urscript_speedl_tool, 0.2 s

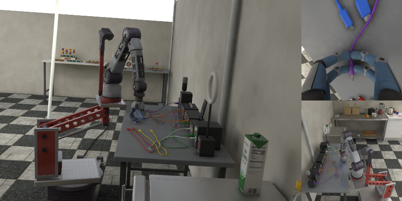R -57 615 2074, -2 100 -3, 96 1 -27, 0, tips 18 -8 131, 18 5 132, -18 12 130, -18 -12 131. Base. Camera 1420, 1 21 98, 100 -7 0

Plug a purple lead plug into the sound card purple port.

speedl(in_tool([0.023, 0.013, -0.108, -0.01, 0.00, -0.26]), a=5)
rq_move(255)
set_thumb([0.000, 0.005, -0.005])
set_index([0.000, -0.010, -0.010])
set_middle([0.000, -0.005, -0.005])
set_ring([0.000, 0.011, -0.010])
set_base([0.000, 0.000, 0.00])
